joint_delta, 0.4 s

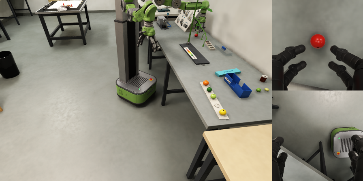R joints 33 -17 83 50 114 155 -96, 427 -419 974, 0 0 -100, -100 4 0, 126, tips 18 -74 147, 18 74 147, -18 74 147, -18 -74 147. L joints 38 17 51 23 36 -112 -33, 491 524 854, -1 0 -100, -85 52 0, 48, tips 18 32 147, 18 -32 147, -18 -31 146, -18 31 147. Torso joints 741. Base. Camera 1023 -1334 1456, -47 61 -63, 80 61 -1

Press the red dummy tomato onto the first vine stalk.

Ri500500500m500500500r500500500 L496472457533446595480501t500500500i500500500m500500500r500500500 B500500500
